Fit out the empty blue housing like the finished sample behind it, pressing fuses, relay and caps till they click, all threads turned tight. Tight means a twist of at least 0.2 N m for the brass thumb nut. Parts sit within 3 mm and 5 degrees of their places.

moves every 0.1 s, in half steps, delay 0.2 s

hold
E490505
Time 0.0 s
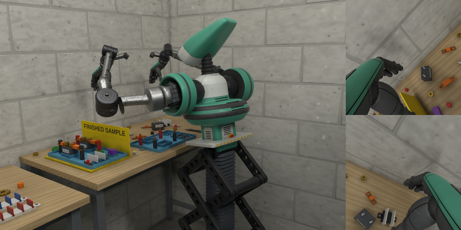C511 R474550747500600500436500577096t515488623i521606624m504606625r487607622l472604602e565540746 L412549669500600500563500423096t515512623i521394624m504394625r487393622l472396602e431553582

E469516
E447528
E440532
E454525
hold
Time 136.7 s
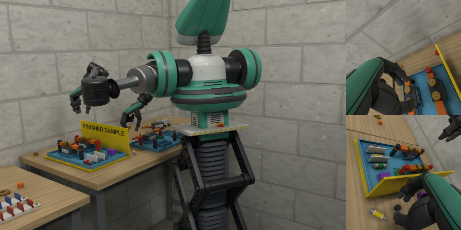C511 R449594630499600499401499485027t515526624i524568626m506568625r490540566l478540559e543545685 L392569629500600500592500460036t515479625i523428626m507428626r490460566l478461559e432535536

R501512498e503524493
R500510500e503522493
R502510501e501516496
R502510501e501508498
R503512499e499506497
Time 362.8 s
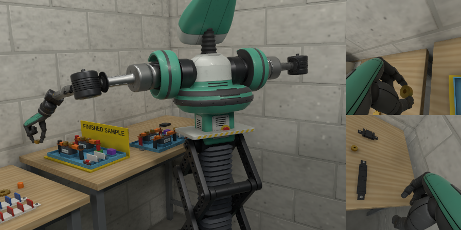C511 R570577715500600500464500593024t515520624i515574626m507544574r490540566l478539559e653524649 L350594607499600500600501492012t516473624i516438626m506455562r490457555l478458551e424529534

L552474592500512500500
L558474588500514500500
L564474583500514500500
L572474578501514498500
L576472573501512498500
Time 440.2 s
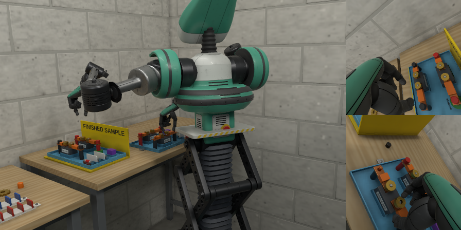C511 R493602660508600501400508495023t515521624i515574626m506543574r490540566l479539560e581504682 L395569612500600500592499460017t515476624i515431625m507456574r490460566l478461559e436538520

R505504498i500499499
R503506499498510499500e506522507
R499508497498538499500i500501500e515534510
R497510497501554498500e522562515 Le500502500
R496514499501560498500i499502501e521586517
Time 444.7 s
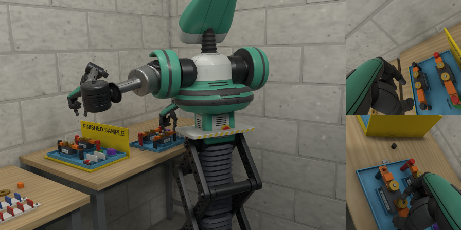C511 R493603659509600497402510519019t515521624i516567624m506543574r490540566l479539560e587524686 L395568612500600500592500460017t515476624i515431625m507456574r490460566l478461559e436537520

R503514503499624497500i498507502
R504510500499624497500i497507502
R505504493500618496500i497507502
R506500496500546496500
R505498504500454496500
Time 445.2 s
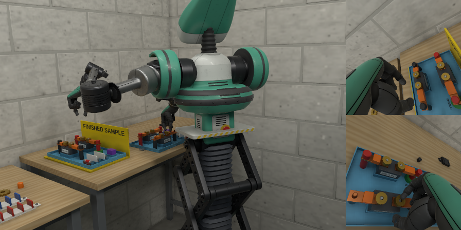C511 R492602658501599490469510594021t515521624i516571625m506543574r490540566l479539560e569534682 L395569612500600500592500460017t515476624i515431625m507456574r490460566l478461559e436537520

R504498510501398498500
R503500510500382500500e584476516
R501500507500382500500i500502499e580480510
R501500503500384500500i501501499
R502502501502396501500i501500499e540462503
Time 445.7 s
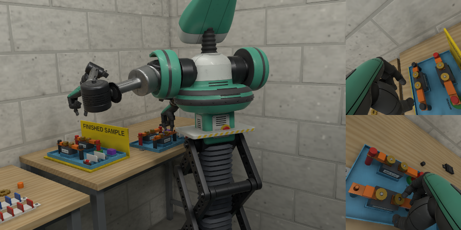C511 R493602659509599494417511555023t515521624i514575626m506543574r490540566l479539560e584528685 L395568613500600500592500460017t515476624i515431625m507456574r490460566l478461559e436537520

R503504503501412503500i501499500e507436499
R505504504499422502500i501497500e489428496
R502502505i501496500
R499508502500516500500i500496500e496506500
R499512497499558497500e497526503
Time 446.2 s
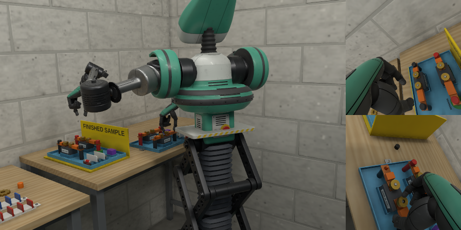C511 R494602660510600501401510487023t515521624i515575626m506543574r490540566l479539560e586515685 L395569612500600500592500460017t515476624i515431625m507456574r490460566l478461559e436537520

R498512499500582500500i500497500e490540503
R499512502501602498500i500497500
R501512503499616497500
R504512501499622497500
R505510498499624497500i499496500
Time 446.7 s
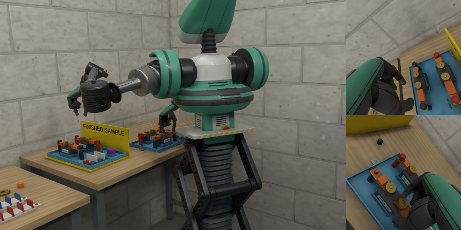C511 R492603659507600494418510556023t515521624i516574625m506543574r490540566l479539560e582524685 L395569612500600500592500460017t515476624i515431625m507456574r490460566l478461559e436537520

R506504491499624497500
R505498487499604497500
R504498491499560497500i499496499
Ri499495499
hold
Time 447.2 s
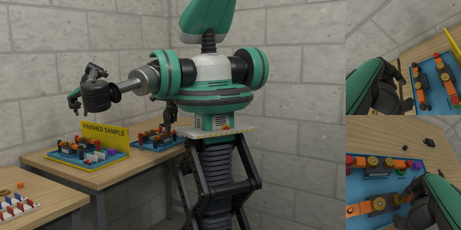C511 R492602658499599490492510599023t515521624i515574626m506543574r490540566l479539560e565533681 L395569613500600500592500460017t515476624i515431625m507456574r490460566l478461559e436537520

Ri500494499
R500498500500484500500i501494499
R500496504500438500500
R501492509500398500500
R500492506502382501500
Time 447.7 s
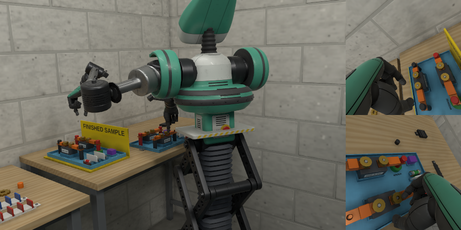C511 R493602658501599489486511598022t515521624i514573625m506543574r490540566l479539560e569531682 L395569613500600500592500460017t515476624i515431625m507456574r490460566l478461559e436537520

R499494504502380501500
R501498503502382501500i500501500
R503498503499390502500i500503501e549460502
R505500504499404502500i500503501e522456498
R504502506499418502500
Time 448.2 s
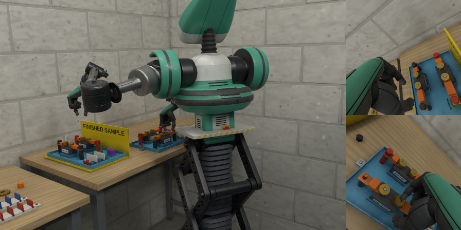C511 R493602659510599496408511537020t515521624i515569625m506543574r490540566l479539560e586521685 L395569612500600500592500460017t515476624i515431625m507456574r490460566l478461559e436537520

R502506505499434502500i500501500
R501508503499488502500e508518501
R499512497500542500500e507536503
R499514497499574497500
R498516499499592497500i499502500
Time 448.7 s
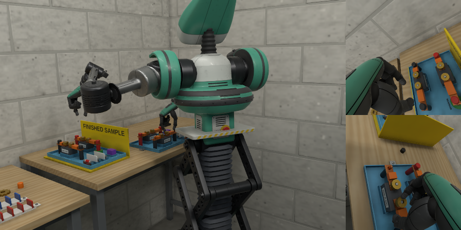C511 R494602660509600500401509493021t515521624i516571625m506543574r490540566l479539560e588519685 L395568612500600500592500460017t515476624i515431625m507456574r490460566l478461559e436536520

R497516501499608497500i499503500
R500514504501618498500i498503501
R504514501500622496500i498503501
R506510496500624496500
R504504491499618497500i499502501
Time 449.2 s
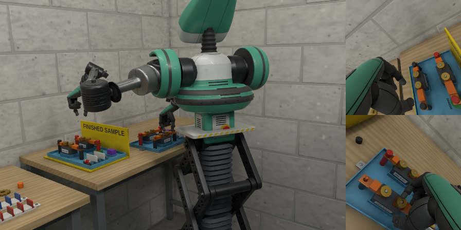C511 R492602659504600491440509579022t515521624i515572625m506543574r490540566l479539560e578529684 L395569612500600500592500460017t515476624i515431625m507456574r490460566l478461559e436536520

R502496494499546497500
R503494503499452497500
R504494510501398498500i500498500
R505496509502382501500e583470518
R502498505502382501500e579478512
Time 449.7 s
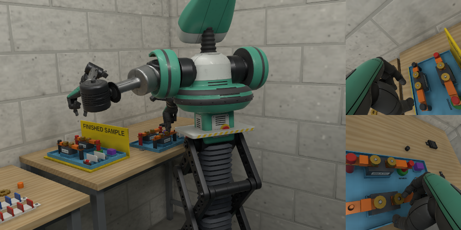C511 R492602658504599490457511590023t515521624i514575626m506543574r490540566l479539560e575530684 L395569612500600500592500460017t515476624i515431625m507456574r490460566l478461559e436536520

R501498503500384500500i501498499
R502500501500396500500i501497499
R503502503499412502500i501498500e515450500
R505504504499422502500e491444496
R502506505499458502500e496476499
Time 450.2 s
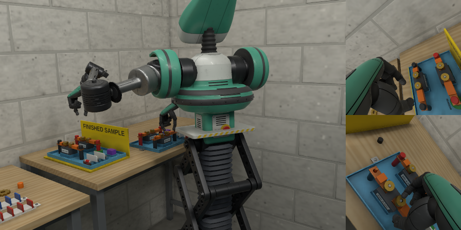C511 R494602660511599499401511505022t515521624i515573625m506543574r490540566l479539560e588521685 L395569612500600500592500460017t515476624i515431625m507456574r490460566l478461559e436537520

R500510500500518500500e506520502
R499514497501562498500
R499516497501588498500
R497516501499604497500
R499516502499616497500i499501500
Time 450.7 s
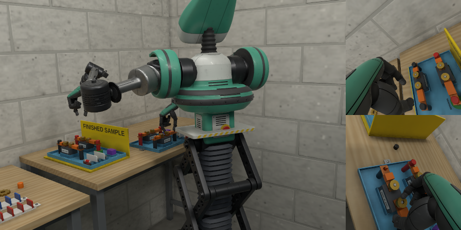C511 R493602659509600498403509522021t515521624i516571625m506543574r490540566l479539560e587522686 L395568612500600500592500460017t515476624i515431625m507456574r490460566l478461559e436537520

R504516501499620497500i498502500
R505512498499622497500
R504506491499624497500i499500501
R504498491499580497500i499500501
R503494499500488496500
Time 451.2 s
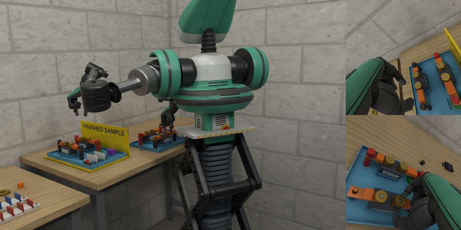C511 R492603658501599490471510595022t515521624i515573625m506543574r490540566l479539560e571533683 L395569612500600500592500460017t515476624i515431625m507456574r490460566l478461559e436537520

R503494508501414498500
R503496510500386500500i500497500e582470520
R504496506500382500500i501498500e583478514
R501498503502382501500
R500498500501390503500i501497499
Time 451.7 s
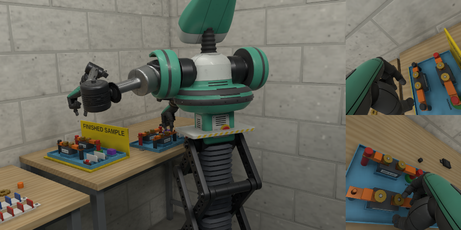C511 R493602659509599493422511562023t515521624i514575626m506543574r490540566l479539560e582528685 L395569613500600500592500460017t515476624i515431625m507456574r490460566l478461559e436537520

R504502501499406502500i501497499e528460500
R506504502499418502500e497442497
R504504506499438502500
R501508503500494500500e502506501
R499512497498548499500e499534502
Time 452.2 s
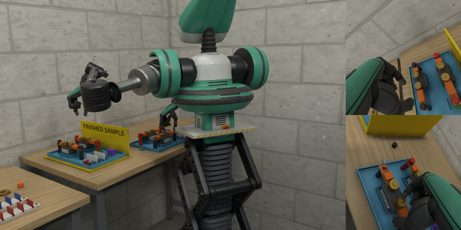C511 R494602660510600502401510486022t515521624i515572625m506543574r490540566l479539560e587517685 L395569612500600500592500460017t515476624i515431625m507456574r490460566l478461559e436537520

R497516497498580499500e493542501
R498516499499600497500i499501501
R499514502500616496500
R501514503501622498500i498503501
R503514499499624497500i498502501
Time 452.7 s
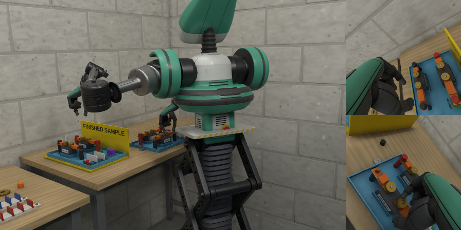C511 R492603659507600494415510552021t515521624i516571625m506543574r490540566l479539560e584526685 L395568612500600500592500460017t515476624i515431625m507456574r490460566l478461559e436536520

R505510493499624497500i498502501
R504500489500602496500
R504496495500518496500
R502496505499432497500i499499500
R503496510500390500500i500498500e580468521
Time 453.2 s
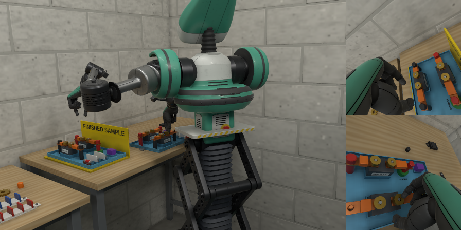C511 R492603658501599490483510598023t515521624i514575626m506543574r490540566l479539560e569534682 L395569613500600500592500460017t515476624i515431625m507456574r490460566l478461559e436537520

R503496508500382500500e586476517
R502496505500382500500i501498499
R501498503501386503500i501497499
R502500501501400503500
R504502500499416502500i501497499e507444499
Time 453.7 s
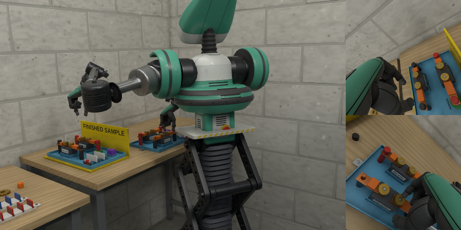C511 R493602660510599496409511541023t515521624i514574626m506543574r490540566l479539560e587526686 L395569613500600500592500460017t515476624i515431625m507456574r490460566l478461559e436537520

R505504504499428502500i501498500
R501506503499476502500e498492499
R498512499498534499500
R497514497499572497500i500501500e493538501
R498516499501594498500i499503501
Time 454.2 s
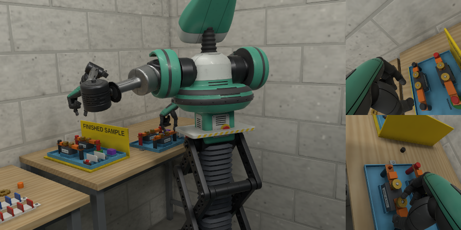C511 R493603660509600500400509497020t515521624i516569625m506543574r490540566l479539560e588520685 L395569612500600500592500460017t515476624i515431625m507456574r490460566l478461559e436537520

R497516501501612498500i498504501
R501514503499622497500i498505501
R503514503499624497500i497506501
R505510498500624496500i498504501
R506504491500618496500
